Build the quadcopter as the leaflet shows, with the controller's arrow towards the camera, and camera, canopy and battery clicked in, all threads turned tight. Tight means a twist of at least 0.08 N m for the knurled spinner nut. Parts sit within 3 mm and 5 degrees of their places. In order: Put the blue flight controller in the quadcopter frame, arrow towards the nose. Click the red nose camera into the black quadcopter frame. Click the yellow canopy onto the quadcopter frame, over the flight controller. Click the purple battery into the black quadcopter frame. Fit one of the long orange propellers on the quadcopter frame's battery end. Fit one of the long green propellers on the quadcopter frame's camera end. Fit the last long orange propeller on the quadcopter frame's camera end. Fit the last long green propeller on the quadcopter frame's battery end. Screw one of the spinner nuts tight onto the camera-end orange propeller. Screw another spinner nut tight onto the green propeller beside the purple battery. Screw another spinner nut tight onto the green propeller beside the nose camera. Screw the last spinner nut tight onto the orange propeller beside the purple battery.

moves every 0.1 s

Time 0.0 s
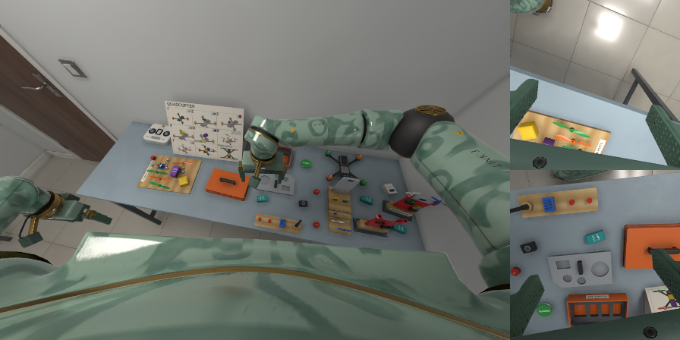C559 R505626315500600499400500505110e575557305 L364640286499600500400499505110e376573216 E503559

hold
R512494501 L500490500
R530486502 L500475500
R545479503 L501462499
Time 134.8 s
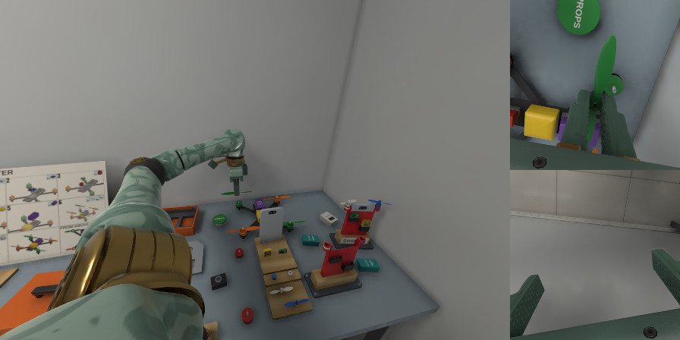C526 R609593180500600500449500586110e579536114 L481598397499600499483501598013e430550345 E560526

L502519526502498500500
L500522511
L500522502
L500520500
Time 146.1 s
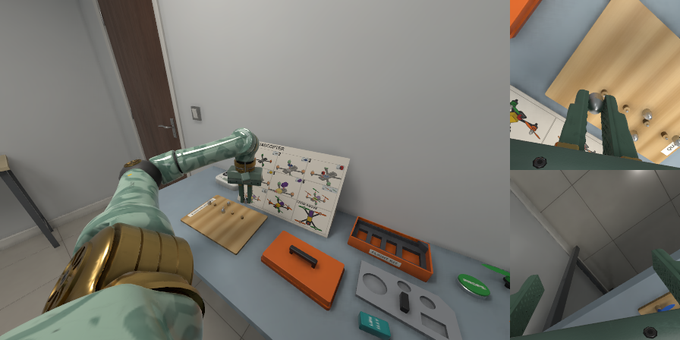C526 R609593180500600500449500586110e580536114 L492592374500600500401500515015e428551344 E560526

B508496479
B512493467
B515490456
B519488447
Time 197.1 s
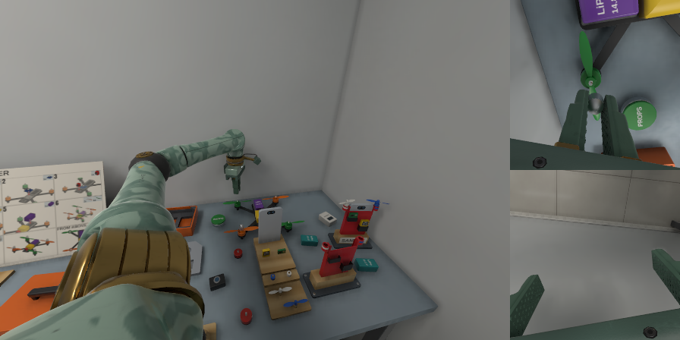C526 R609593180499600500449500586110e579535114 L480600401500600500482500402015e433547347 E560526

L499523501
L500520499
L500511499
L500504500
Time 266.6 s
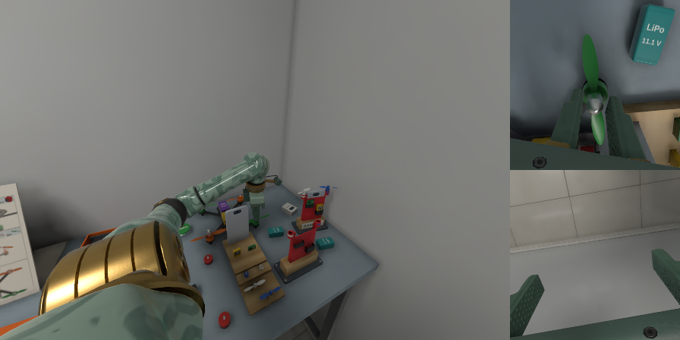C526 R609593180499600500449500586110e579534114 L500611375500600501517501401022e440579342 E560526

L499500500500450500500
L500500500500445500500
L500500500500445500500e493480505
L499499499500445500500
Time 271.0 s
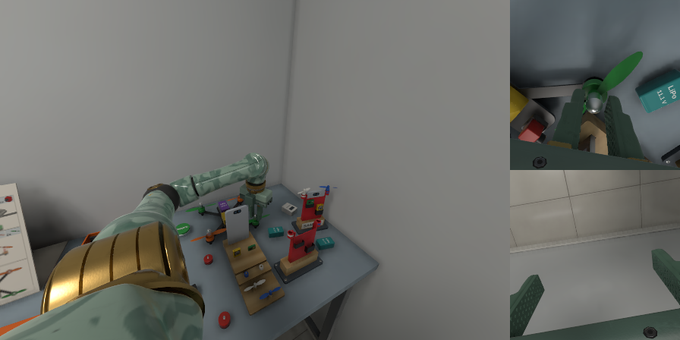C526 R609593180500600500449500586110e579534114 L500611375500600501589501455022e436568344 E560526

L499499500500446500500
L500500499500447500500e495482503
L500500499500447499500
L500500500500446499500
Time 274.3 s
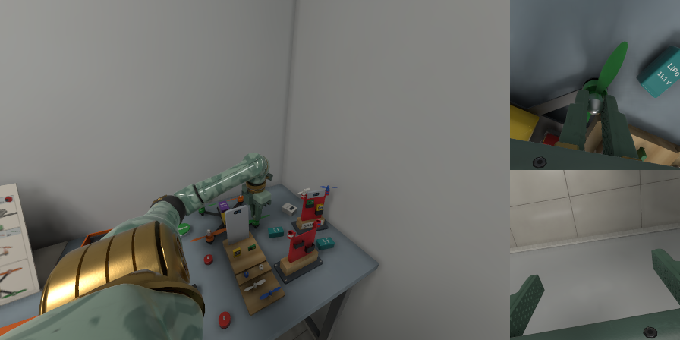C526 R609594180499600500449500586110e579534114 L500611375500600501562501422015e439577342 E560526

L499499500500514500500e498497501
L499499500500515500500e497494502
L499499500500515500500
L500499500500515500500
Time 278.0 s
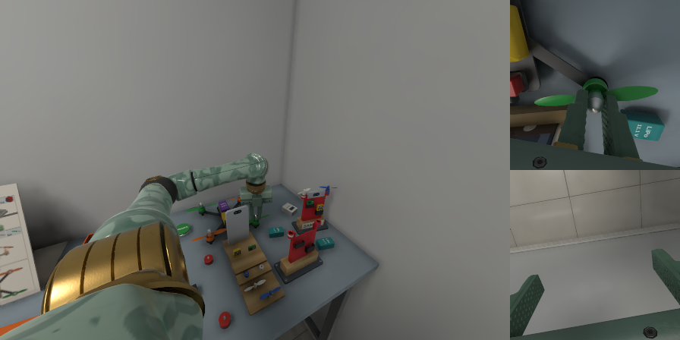C526 R609594180499600500449500586110e580534114 L500611375499600500600501503016e435565345 E560526

L500500500501550500508
L501499500500550500500e505520495
L501499500500547499500
L501500500500529499500
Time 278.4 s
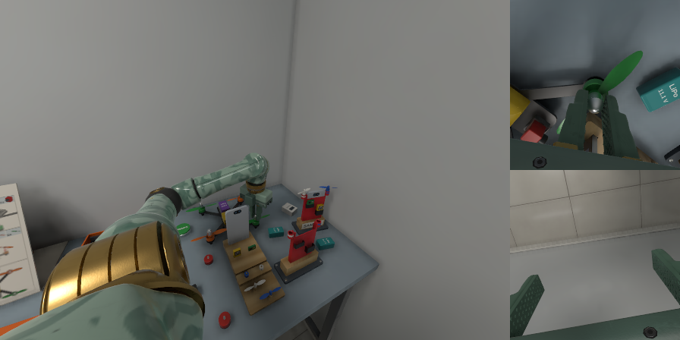C526 R609594180500600500449500586110e580534114 L500611375500600501578501438016e437573343 E560526

L500500500500512500500
hold
hold
hold
hold
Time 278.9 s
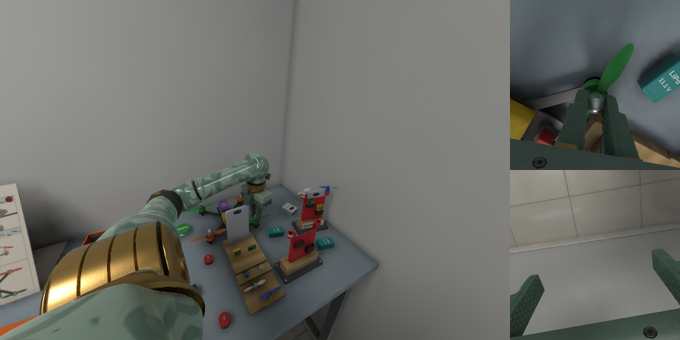C526 R609594180499600500449500586110e580534114 L500611376500600501571501430016e438574343 E560526

L500500500500505500504
L500500500500511500500
L500500500500515500500
L500500499500515500500
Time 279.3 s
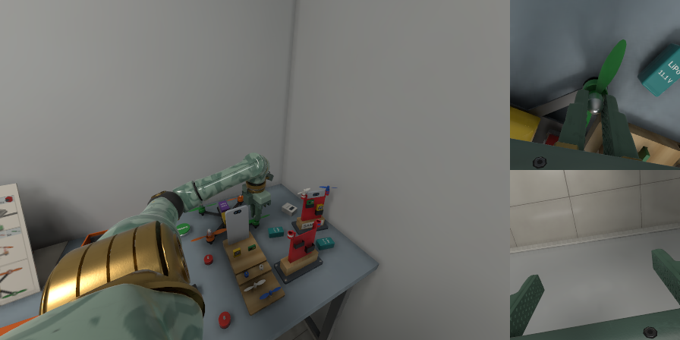C526 R609594180499600500449500586110e579534114 L500611376500600501560501420015e438574343 E560526

L500500499500514500500
L500500500500514500500e503508498
L500500500500515500500
L500500500500515500504e500503499
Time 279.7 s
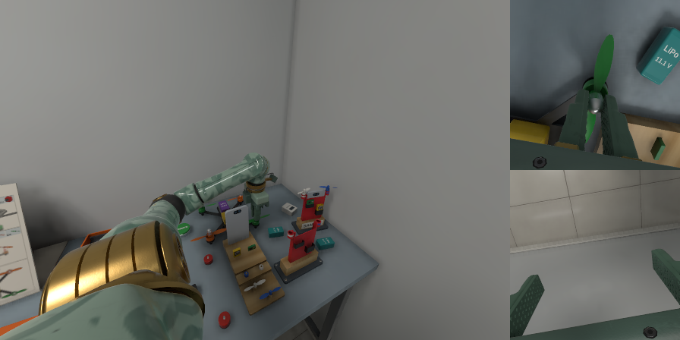C526 R609593180499600500449500586110e579534114 L500611375499600501542501409015e439577342 E560526

L500500500500514499500e498497500
L500500499500515500500
L500500499500515500500
L500499500500514500500
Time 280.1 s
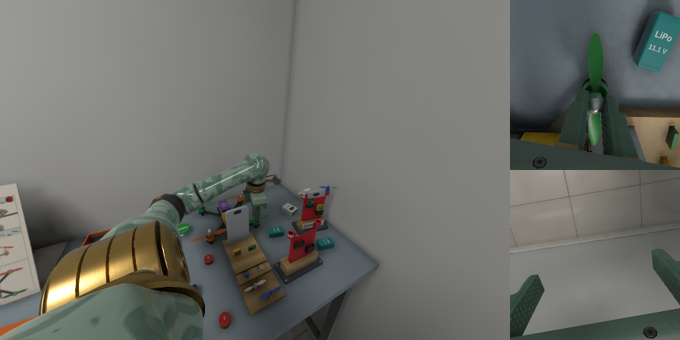C526 R609594180499600500449500586110e580534114 L500612375500600501522501403015e439576342 E560526

L500499500500509500500
hold
hold
L500499500500500500512
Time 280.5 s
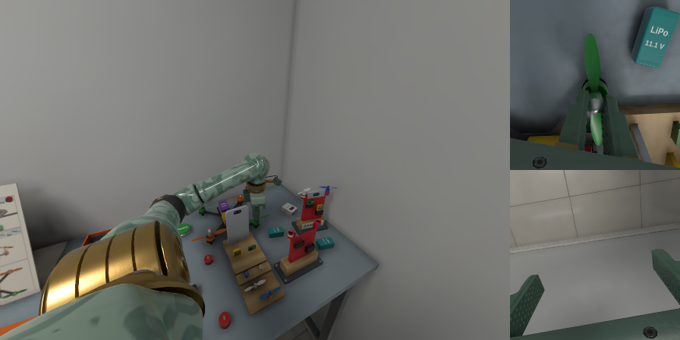C526 R609594180499600500449500586110e580534114 L500612375499600501517501401015e439577342 E560526

hold
hold
L499500499
L499498499
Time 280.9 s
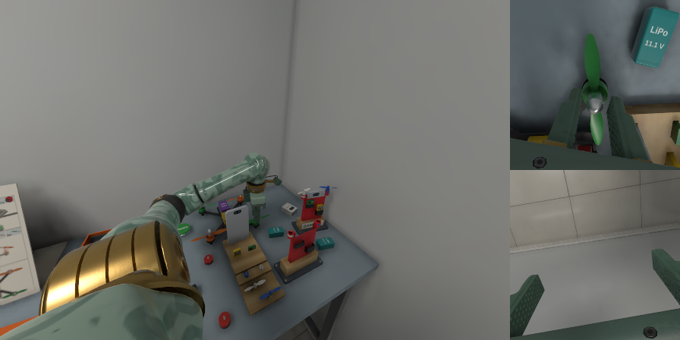C526 R609594180499600500449500586110e580534114 L500611375499600501517501401027e439577342 E560526

L500486499500499500500
L501472498500494500500
L502463493500481500500
L504460486500468500500e493451511
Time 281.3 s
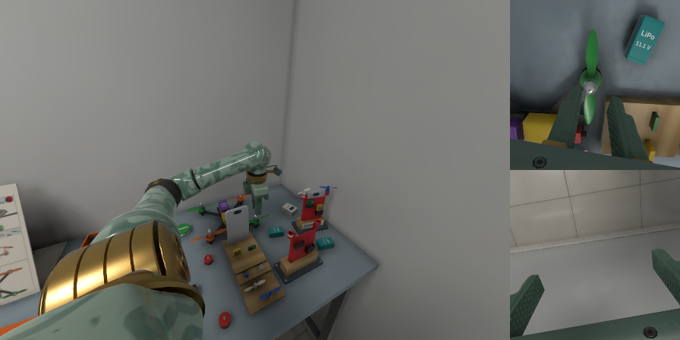C526 R609594180499600500449500586110e580534114 L501600373499600501535501406027e437566346 E560526

L506461483499461500500e494449508
L506462483499459499500e498459505
L505465485499461499500e502479503
L505471487499468500500e508494504
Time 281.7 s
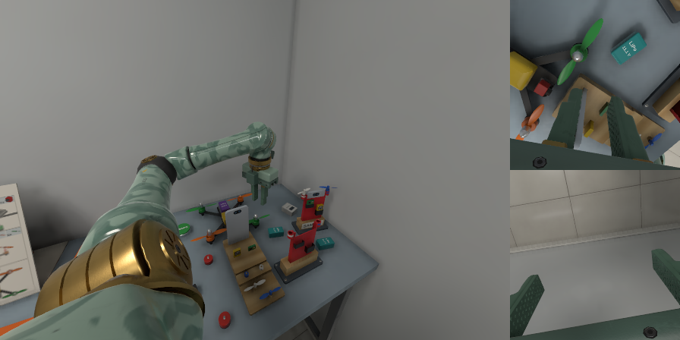C526 R609594180500600500449500586110e580534114 L504584367500600500579500439027e436550348 E560526

L503483492500480500500e508500503
Le503501501
hold
hold
hold
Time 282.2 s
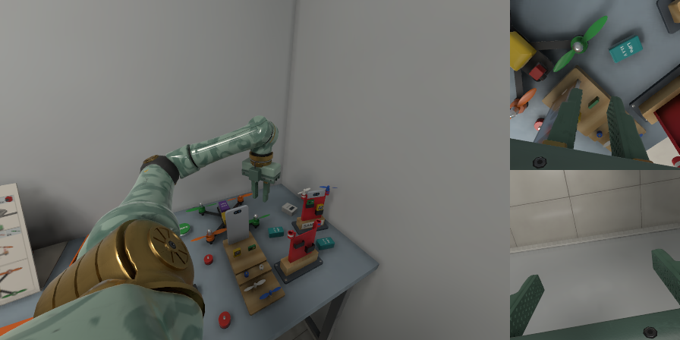C526 R609593180499600500449500586110e579534114 L504582365500600500586500449027e437550349 E560526

L500499500 B498501504
B495501512
B491502522
B487504531
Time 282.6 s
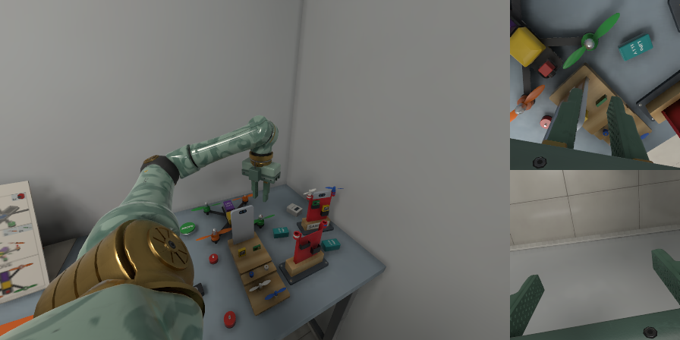C526 R609594180499600500449500586110e579534114 L504582365500600500586500449027e437550349 E560526

B482505539
B479505547
B476506555
B473507562
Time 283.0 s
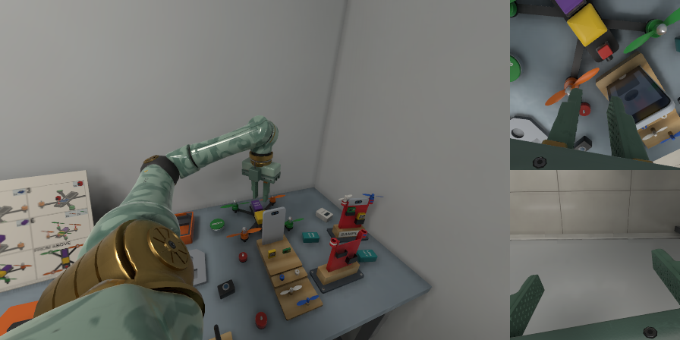C526 R609594180499600500449500586110e579534114 L504582365500600500586500449027e437550349 E560526

B470507567
B468507573
B466507578
B464508581
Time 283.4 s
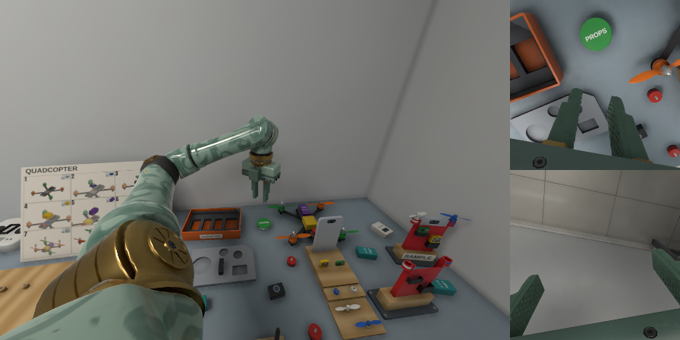C526 R609593180499600500449500586110e579534114 L504582365500600500586500449027e437550349 E560526

B463508584
B462508585
B462508585
B462508585
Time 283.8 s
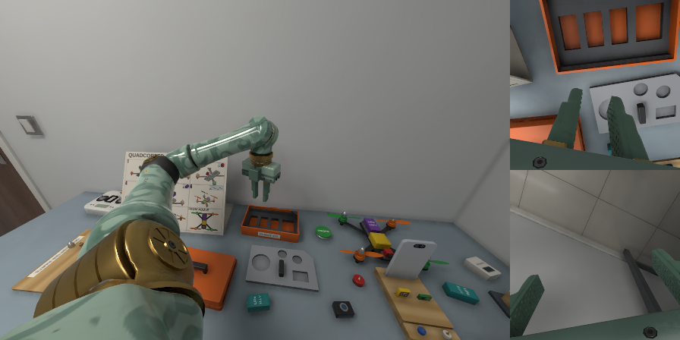C526 R609593180499600500449500586110e579534114 L504582365500600500586500449027e437550349 E560526

B464508583
B465508581
B466508577
B467507573
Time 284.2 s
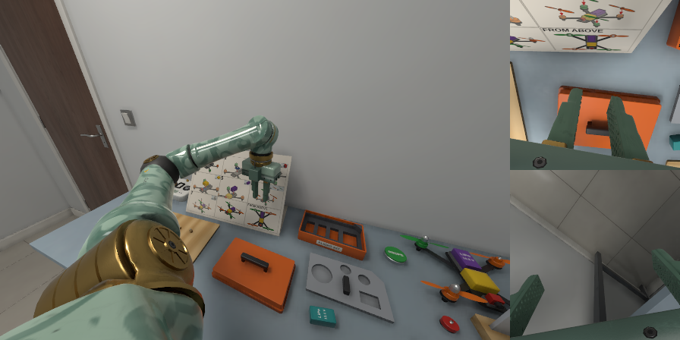C526 R609593180499600499449500586110e579534114 L504582365500600500586500449027e437550349 E560526

B470507566
B473506561
B477506554
B480505547
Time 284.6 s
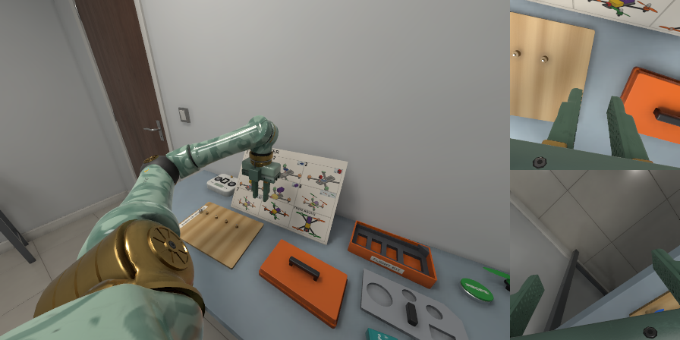C526 R609593180499600500449500586110e580534114 L504582365500600500586500449027e438550349 E560526

B483505538
B487503530
B491502521
B495501512
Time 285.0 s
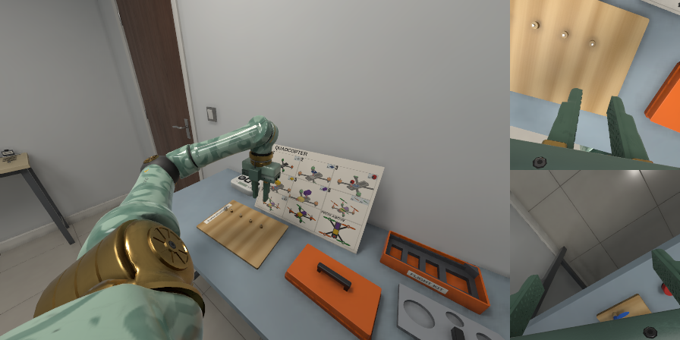C526 R609593180500600500449500586110e580534114 L504582365500600500586500449027e438550349 E560526

hold
L500500500
hold
hold
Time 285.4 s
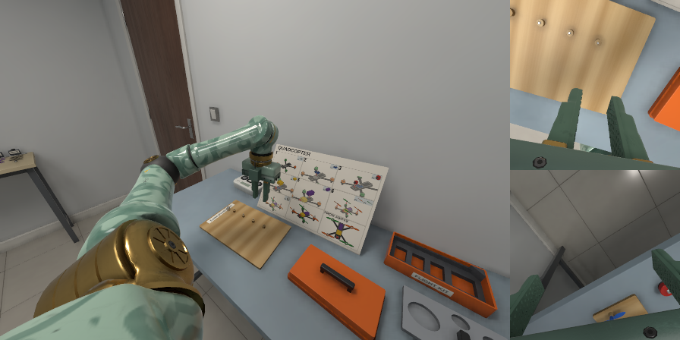C526 R609593180499600500449500586110e579534114 L504582365500600500586500449027e437550349 E560526

hold
L491505508500484500500
L482510516500467500500
L478511521500459500500e478451487
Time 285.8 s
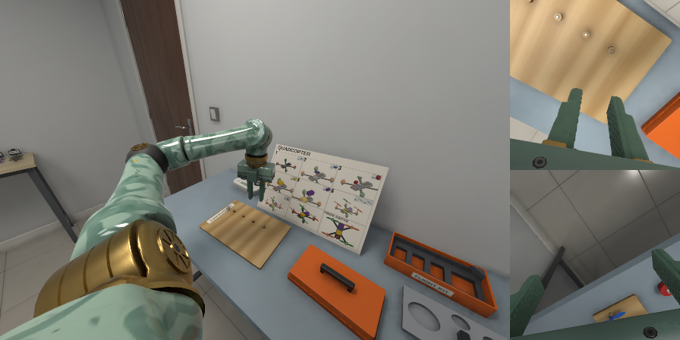C526 R609593180499600500449500586110e579535114 L499584370500600501597500476027e433541347 E560526

L478510522500457500500
L478512522500457500500
L476513522500456500500
L476512522501457500500
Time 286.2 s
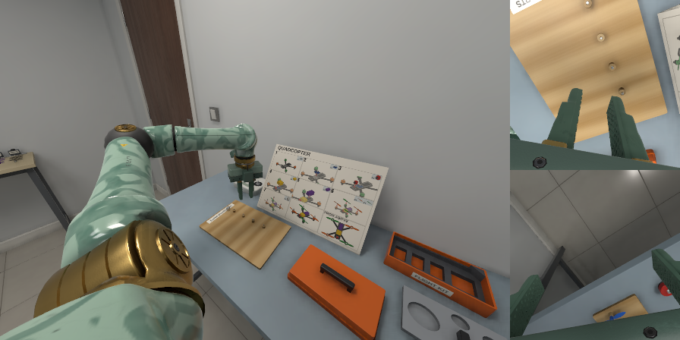C526 R609594180499600500449500586110e579534114 L490590379500600500592500538027e428529343 E560526

L477511522501457500500
L477512522500457501500
L477512522500457501500
L477512522500457500500
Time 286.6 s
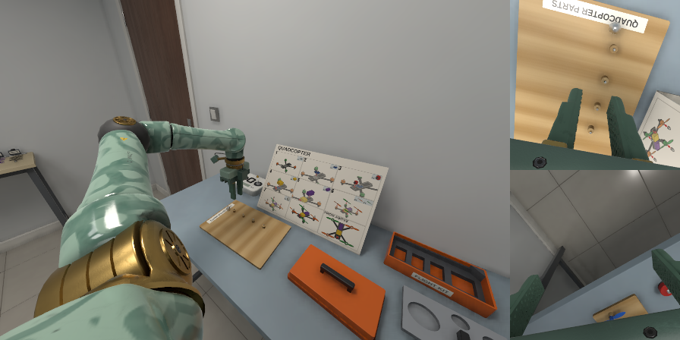C526 R609594180499600500449500586110e579534114 L480595388500600500552500585027e428525341 E560526

L477512522501457500500
L477512521501457501500
L478514521500458501500
L481521518500465500500
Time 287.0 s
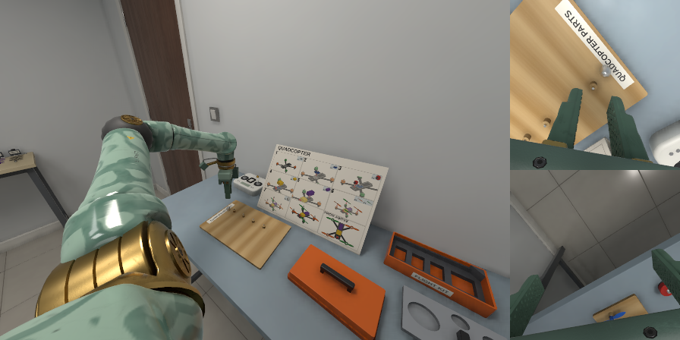C526 R609594180499600500449500586110e579534114 L471600398500600500493500600027e429524342 E560526

L486528513501473500500
L492530507501485500500
L497526502
L500515500500499500500
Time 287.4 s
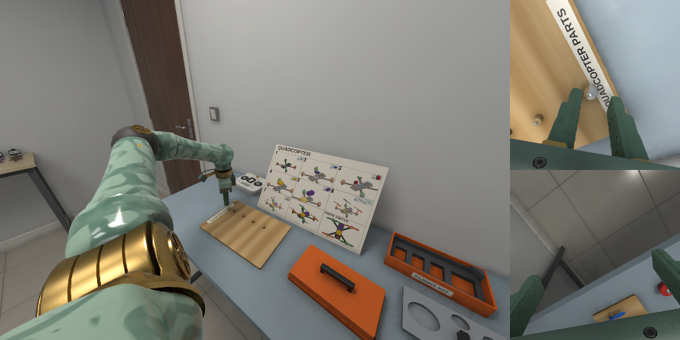C526 R609593180499600500449500586110e579534114 L468612400500600501475499597027e431530344 E560526

hold
hold
hold
L500500500
L500501500
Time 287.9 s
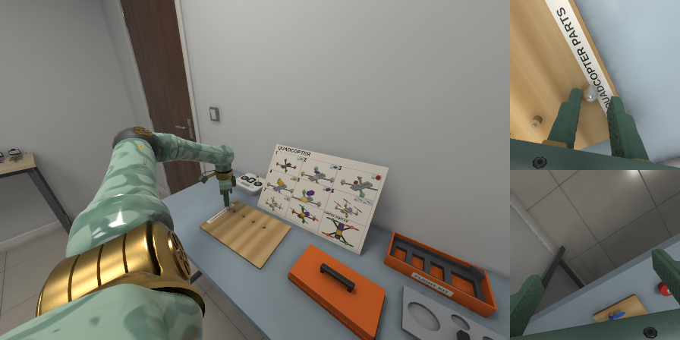C526 R609594180499600500449500586110e579534114 L468613400500600501474499597027e431531344 E560526

L503507499
L505513498
L504518498
L502518499
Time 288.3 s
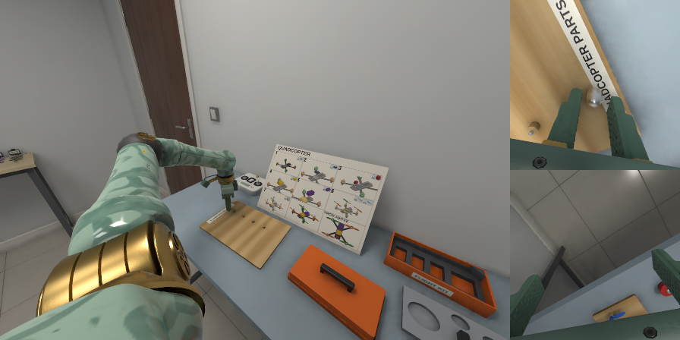C526 R609594180499600500449500586110e579534114 L470618400500600501474499597027e431534345 E560526

L500512499
hold
hold
L500500500500500500473
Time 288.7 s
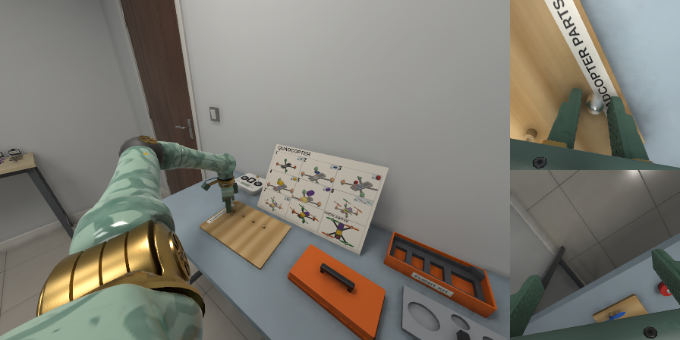C526 R609594180499600500449500586110e579534114 L470620400500600501474499597026e431536346 E560526

L500500500
hold
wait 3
L500486500
L500471499500499500500
